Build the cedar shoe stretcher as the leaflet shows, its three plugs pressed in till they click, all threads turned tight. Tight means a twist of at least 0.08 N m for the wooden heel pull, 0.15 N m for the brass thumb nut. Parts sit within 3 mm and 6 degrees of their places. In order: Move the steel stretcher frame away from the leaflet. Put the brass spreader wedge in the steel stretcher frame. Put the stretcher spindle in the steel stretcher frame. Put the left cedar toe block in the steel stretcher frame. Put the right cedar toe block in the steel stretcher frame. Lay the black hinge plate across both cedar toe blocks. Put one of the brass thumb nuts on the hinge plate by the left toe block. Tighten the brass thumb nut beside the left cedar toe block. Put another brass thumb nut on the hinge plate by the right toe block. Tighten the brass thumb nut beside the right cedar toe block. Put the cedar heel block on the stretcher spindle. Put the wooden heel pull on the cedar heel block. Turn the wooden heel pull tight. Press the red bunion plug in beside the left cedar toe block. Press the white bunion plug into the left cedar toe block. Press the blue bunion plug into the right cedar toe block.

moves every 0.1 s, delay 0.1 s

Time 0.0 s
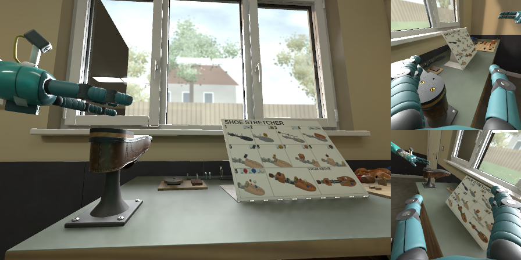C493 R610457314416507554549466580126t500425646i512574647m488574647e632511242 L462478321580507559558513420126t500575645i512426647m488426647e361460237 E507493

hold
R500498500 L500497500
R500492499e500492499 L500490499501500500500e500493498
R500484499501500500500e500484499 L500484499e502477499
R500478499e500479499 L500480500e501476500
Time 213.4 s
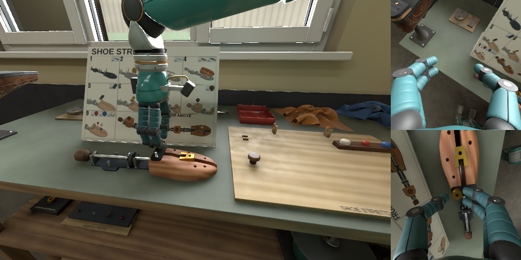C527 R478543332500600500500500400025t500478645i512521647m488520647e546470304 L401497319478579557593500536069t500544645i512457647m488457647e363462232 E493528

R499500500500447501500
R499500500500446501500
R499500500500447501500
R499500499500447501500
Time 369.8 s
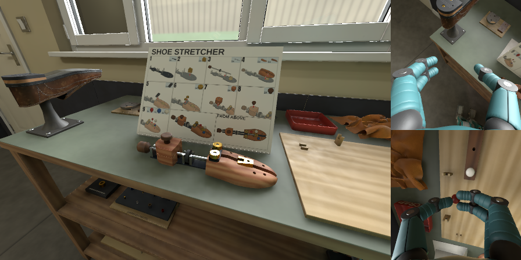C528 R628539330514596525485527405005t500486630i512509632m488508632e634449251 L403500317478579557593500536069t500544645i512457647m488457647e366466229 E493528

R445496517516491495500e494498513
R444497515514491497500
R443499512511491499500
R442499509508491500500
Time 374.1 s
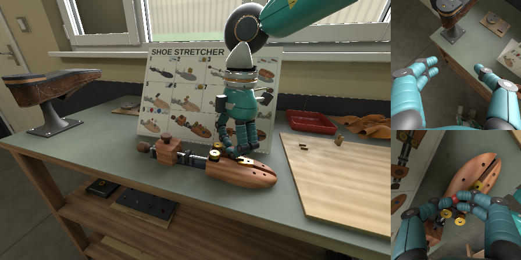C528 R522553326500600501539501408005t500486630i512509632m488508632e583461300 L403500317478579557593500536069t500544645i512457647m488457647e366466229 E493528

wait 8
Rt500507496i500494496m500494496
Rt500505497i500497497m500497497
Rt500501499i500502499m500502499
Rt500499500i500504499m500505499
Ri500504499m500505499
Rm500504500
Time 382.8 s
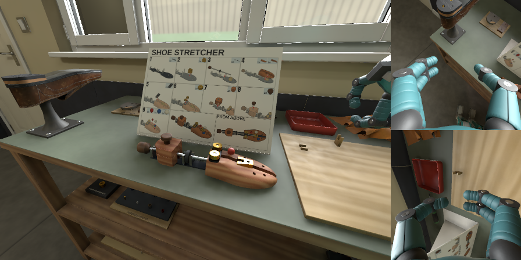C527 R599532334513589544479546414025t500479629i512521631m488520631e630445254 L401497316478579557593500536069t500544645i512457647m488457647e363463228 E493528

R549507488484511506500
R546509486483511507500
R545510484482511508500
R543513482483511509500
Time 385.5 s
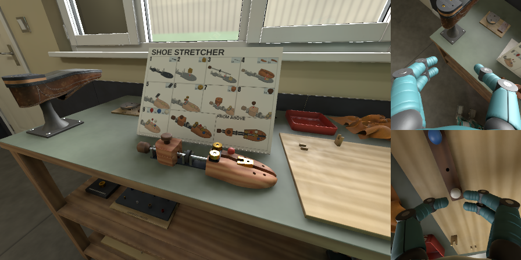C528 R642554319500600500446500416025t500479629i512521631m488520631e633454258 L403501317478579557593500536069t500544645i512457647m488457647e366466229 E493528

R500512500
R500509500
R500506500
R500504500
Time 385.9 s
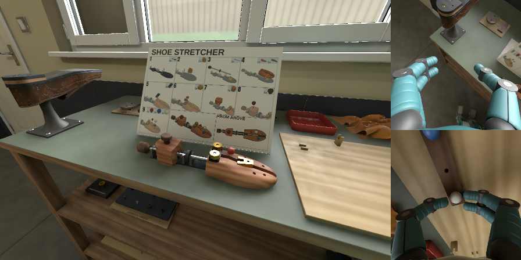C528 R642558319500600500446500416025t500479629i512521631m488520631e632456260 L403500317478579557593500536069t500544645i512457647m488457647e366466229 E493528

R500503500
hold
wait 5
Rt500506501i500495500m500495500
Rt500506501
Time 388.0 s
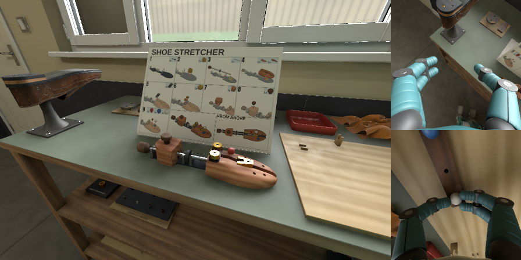C528 R642559319500600500446500416013t500484629i512514631m488514631e632456260 L403500317478579557593500536069t500544645i512457647m488457647e366466229 E493528

R500499500
R500496500
R500493500m500495498
R500491500
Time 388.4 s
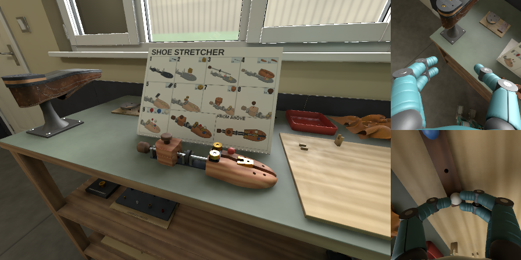C528 R642557319500600500446500416013t500484629i512514631m488514631e632456259 L403500317478579557593500536069t500544645i512457647m488457647e366466229 E493528

R500489500t500506497
R500486500i500495497m500495497
R500485500
R501485500
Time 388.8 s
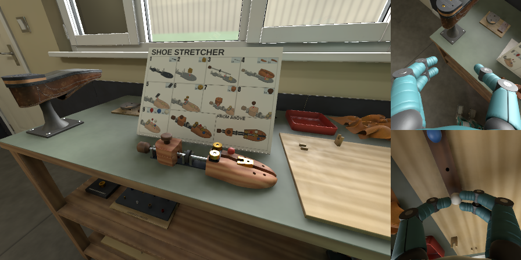C528 R641552319500600500446500416013t500483630i512514631m488513631e633453257 L403500317478579557593500536069t500544645i512457647m488457647e366466229 E493528

R500489500
hold
hold
hold
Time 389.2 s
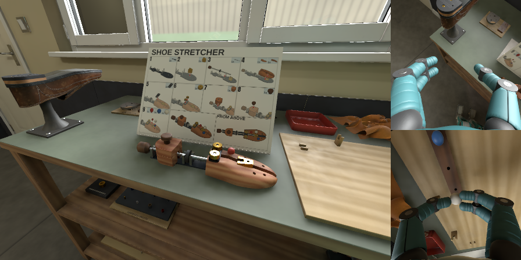C528 R641549319500600500446500416013t500483630i512514631m488513631e633452256 L403501317478579557593500536069t500544645i512457647m488457647e366466229 E493528

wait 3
R493491504501498500500
R483482509502496499500
R472481514506492496500
R464487516510488492500
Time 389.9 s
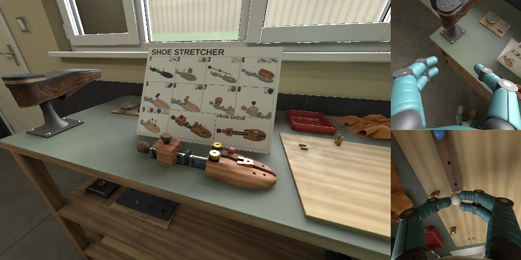C528 R637544322502600503449503414013t500483630i512514631m488513631e633450254 L403500317478579557593500536069t500544645i512457647m488457647e366466229 E493528

R460490516514486490500
R459492515516486490500
R459495513516487491500i500494497
R457496512516487492500e497497504
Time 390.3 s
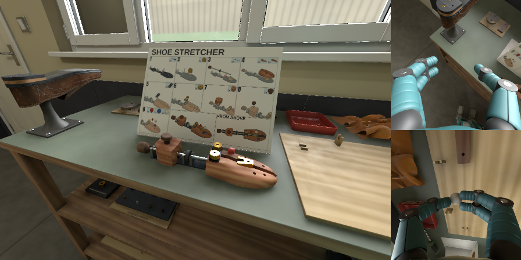C528 R619540329513596525470528409013t500483630i512514631m488513631e634449253 L403500317478579557593500536069t500544645i512457647m488457647e366466229 E493528

R454497511515486493500
R452497510513485494500
R450498508510484496500
R448498506507484497500
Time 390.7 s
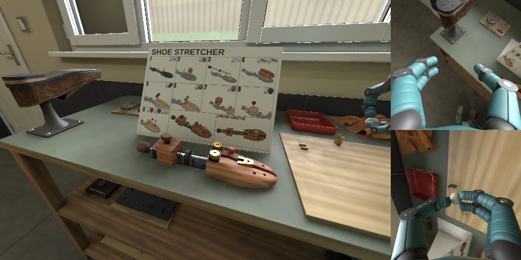C528 R601538334515588545491547412013t500483630i512514631m488513631e632448257 L403500317478579557593500536069t500544645i512457647m488457647e366466229 E493528

R447500504503484497500e487502525
R447501502499484498500e481500529
R448501500493484499500
R450501497489484499500
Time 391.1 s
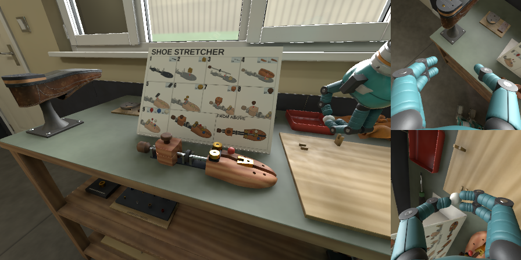C528 R575537336505586551517550415013t500483630i512514631m488513631e623449271 L403500317478579557593500536069t500544645i512457647m488457647e366465229 E493528

R453502495485485499500
R456502495483486499500e470495529
R458503494482486498500e466495529
R460505492481486497500
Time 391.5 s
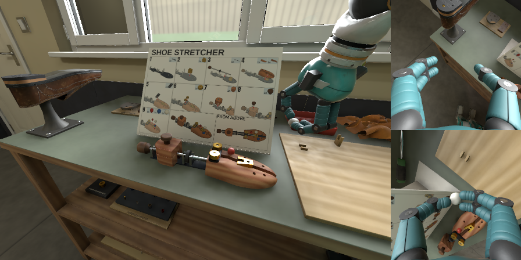C528 R554539333497595531537530412013t500483630i512514631m488513631e610448284 L403501317478579557593500536069t500544645i512457647m488457647e366466229 E493528

R459506490482486497500
R460509488483486497500
R466511488487488497500
R473512489492490498500
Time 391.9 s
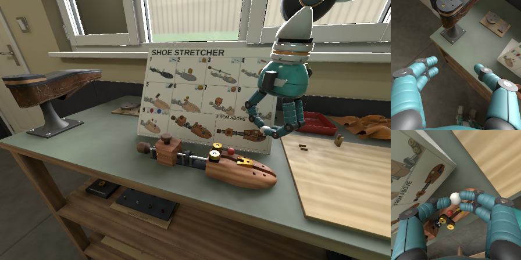C527 R535539327499600505556505417013t500483630i512514631m488513631e592449293 L401498316478579557593500536069t500544645i512457647m488457647e363463228 E493528

R483513492
R491511496
R497507498
hold
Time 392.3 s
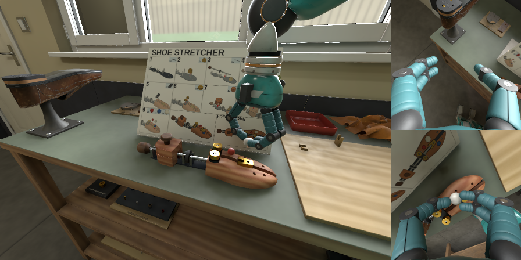C527 R528544324500600500561500421013t500483630i512514631m488513631e588452295 L401497316478579557593500536069t500544645i512457647m488457647e363463228 E493528

R500500500
R500500500500499500500
hold
hold
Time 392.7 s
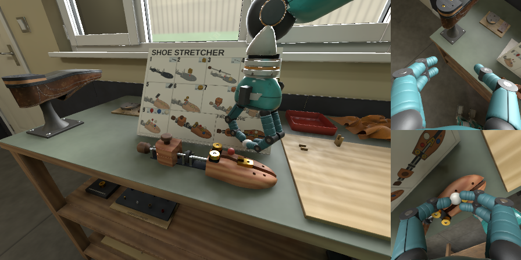C527 R528545324500600500562500421013t500483630i512514631m488513631e588452295 L401497316478579557593500536069t500544645i512457647m488457647e363463228 E493528

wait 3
R500503500
R499507500500501500500
R499509500
R500508500
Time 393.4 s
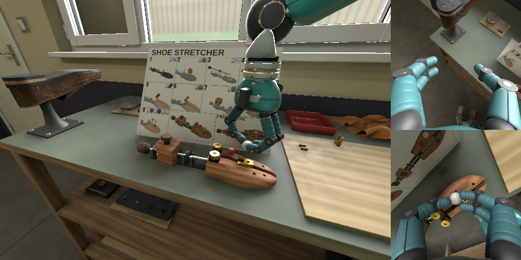C527 R528547324500600500561500421013t500483630i512514631m488513631e587453296 L401497316478579557593500536069t500544645i512457647m488457647e363463228 E493528

R500504500
R500501500
R500501500
R500502500
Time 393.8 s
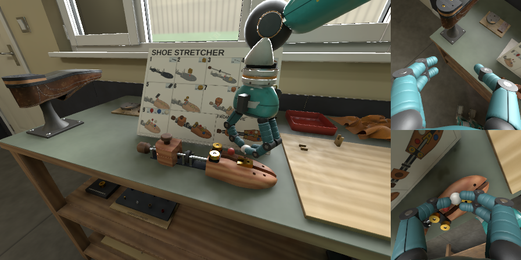C527 R528548324500600500561500421013t500483630i512514631m488513631e587454296 L401497316478579557593500536069t500544645i512457647m488457647e363463228 E493528

R500504500
R500505500e497500501
R500505500e497500501
R500504501e498501501
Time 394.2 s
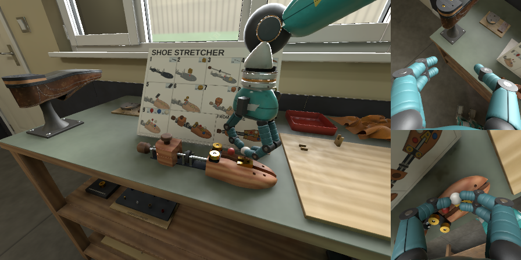C527 R528550324500600500561500421013t500483630i512514631m488513631e586454296 L401497316478579557593500536069t500544645i512457647m488457647e363463228 E493528

R500504500
R500503500
hold
hold
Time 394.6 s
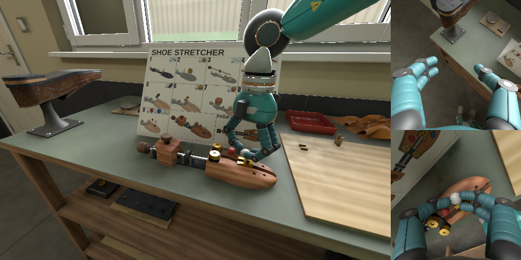C527 R528551324500600500561500421013t500483630i512514631m488513631e586455297 L401497316478579557593500536069t500544645i512457647m488457647e363463228 E493528

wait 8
R500501500
hold
hold
Rt500503499i500497499m500497499
Rt500501500i500499500m500499500
Rt500498500i500502500m500502500
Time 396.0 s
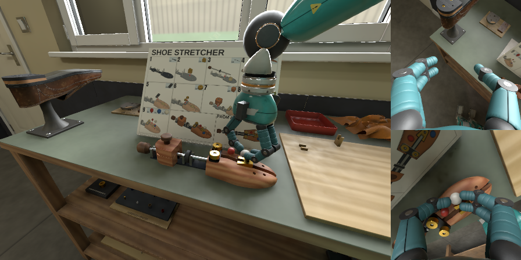C527 R528552324500600500561500421013t500483630i512514631m488513631e586455297 L401497316478579557593500536069t500544645i512457647m488457647e363463228 E493528

Rt500497500i500503500m500503500
Rt500496500i500504500m500504500
Rt500498500i500503500
hold
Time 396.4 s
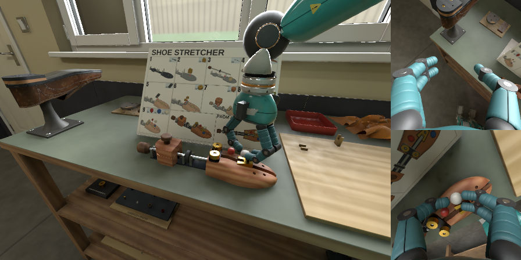C527 R528552324500600500561500421021t500480630i512518631m488517631e586455297 L401497316478579557593500536069t500544645i512457647m488457647e363463228 E493528

Rt500501500
R500498500
R500494500
R500492500
R500492500
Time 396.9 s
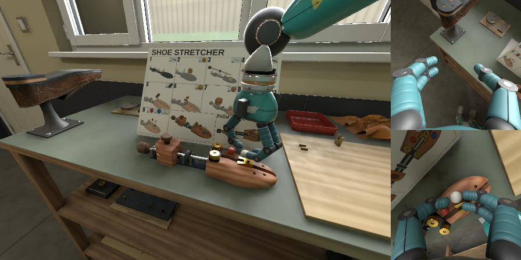C527 R528550324500600500561500421020t500481630i512518631m488518631e586454296 L401497316478579557593500536069t500544645i512457647m488457647e363463228 E493528

R500493500
hold
hold
Rt500505500i500495500m500495500
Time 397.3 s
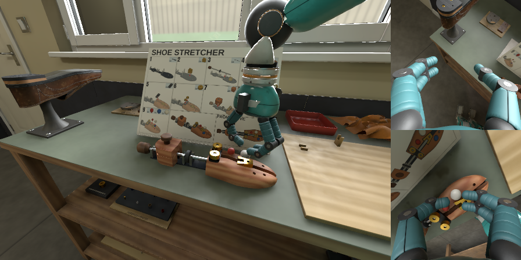C527 R528548324500600500561500421020t500481630i512518631m488518631e586453296 L401497316478579557593500536069t500544645i512457647m488457647e363463228 E493528

Ri500494500
Rt500505500m500494500
Rt500504499i500494499m500494499
Rt500503500i500494500m500494500
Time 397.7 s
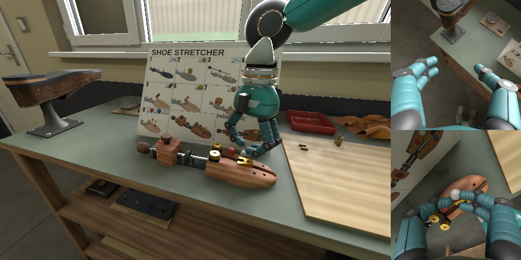C527 R528548324500600500561500421009t500486630i512513631m488512631e586453296 L401497316478579557593500536069t500544645i512457647m488457647e363463228 E493528

Rt500503500i500495500m500495500
Rt500503500i500495500m500495500
Rt500504500i500495500m500496500
R500501500t500504500
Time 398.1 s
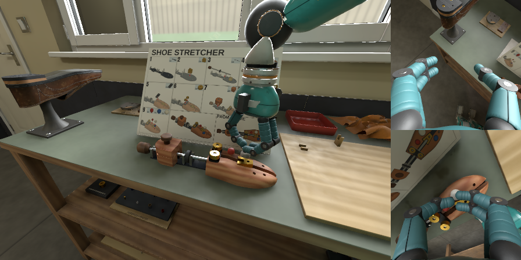C527 R528548324500600500561500421000t500490630i512506631m488506631e586453296 L401497316478579557593500536069t500544645i512457647m488457647e363463228 E493528

R500504500t500505500
R500507500t500503498i500497498m500497498
R499508500t500506495i500494496m500494496
R499507501t500508493i500492495m500492495
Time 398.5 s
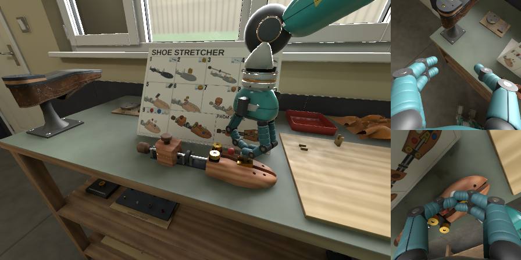C527 R528550324500600500561500421000t500494628i512503630m488503630e586454297 L401497316478579557593500536069t500544645i512457647m488457647e363463228 E493528

R500507500t500506496i500494497m500494497
R501508499t500509495i500493496m500493496
R501510499i500493496m500493496
R501511499
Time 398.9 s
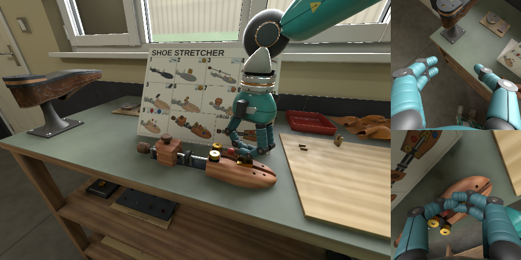C527 R528551325500600501561501421000t500496626i512501627m488501628e586455297 L401498316478579557593500536069t500544645i512457647m488457647e363463228 E493528

hold
hold
R501511499
R501512499
R501513499i500493498
R501514499
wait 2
R502509498
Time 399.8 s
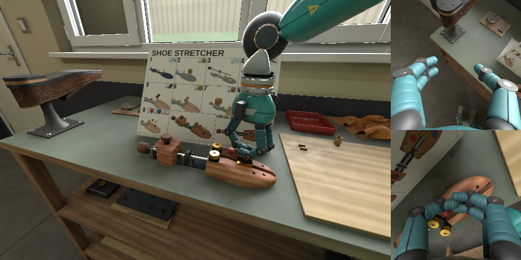C527 R527552325500600501561501421000t500497625i512501626m488501627e585456297 L401498316478579557593500536069t500544645i512457647m488457647e363463229 E493528

R502503498t500507497
R501497499t500503499i500498500m500498500
R501490499t500497502i500504502m500504502
R501482499t500486503i500515502m500515502
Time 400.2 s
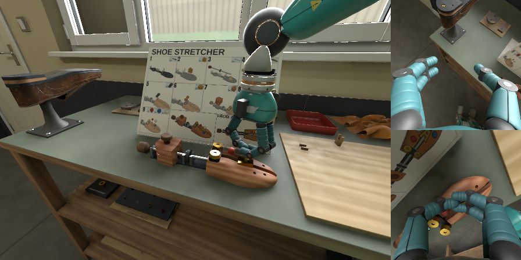C528 R530553325500600500561500421000t500495627i512502629m488502629e589457298 L403500317478579557593500536069t500544645i512457647m488457647e366466229 E493528

R500479500t500485503i500515502m500515502
R500482500i500513501m500513501
R500487500
R500493500i500503500
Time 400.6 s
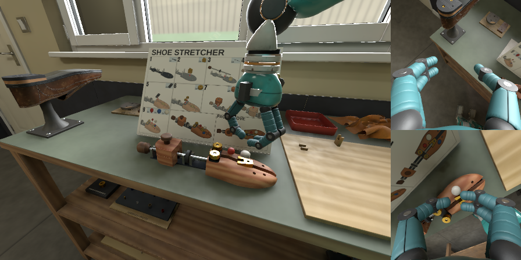C528 R530545325500600501561500421019t500481630i512517630m488517630e590453297 L403500317478579557593500536069t500544645i512457647m488457647e366466229 E493528

Rm500501500
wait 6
R500501500
hold
hold
hold
hold
hold
R509492504500502500500t500499500i500501500m500501500
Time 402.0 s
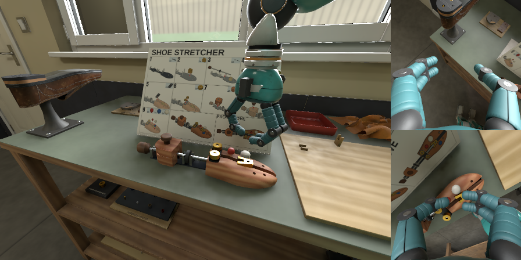C527 R528541324500600500561500421021t500480630i512518630m488518630e588450295 L401497316478579557593500536069t500544645i512457647m488457647e363463228 E493528

R520484510502504501500e515488491
R532484514508507502500
R542487516513510503500
R547491515517511503500
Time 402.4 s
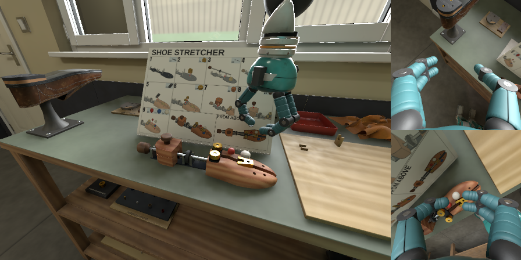C527 R538535329498600509554508416022t500480630i512519630m488519631e600445288 L401497316478579558593500536069t500544645i512457647m488457647e363463228 E493528

R547494514519511502500
R548496512519511501500
R550498510518511500500
R552498508516511499500e529500469
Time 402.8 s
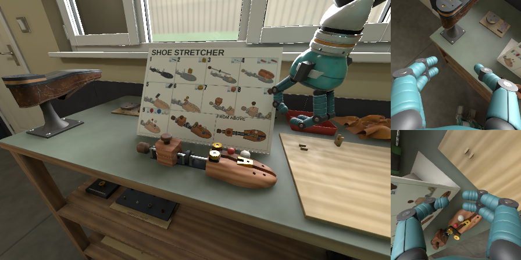C527 R559532335499593536539533414022t500480630i512519630m488519631e616444275 L401497316478579558593500536069t500544645i512457647m488457647e363463228 E493528

R555499506513511498500e525501470
R556499503510511497500e523502470
R558501500507512497500e520502471
R557501498504512498500e516500473
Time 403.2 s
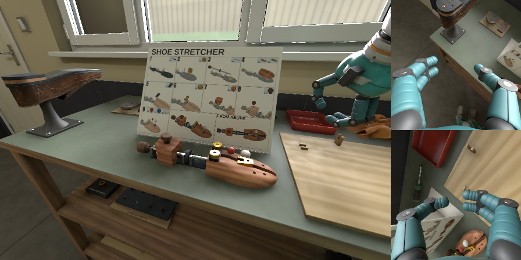C528 R586535339509586551527547416022t500480630i512519630m488519631e628448263 L403500317478579557593500536069t500544645i512457647m488457647e366466229 E493528

R558501496500512499500e513499475
R557502493496512500500
R556503490493511501500
R554504487491511503500
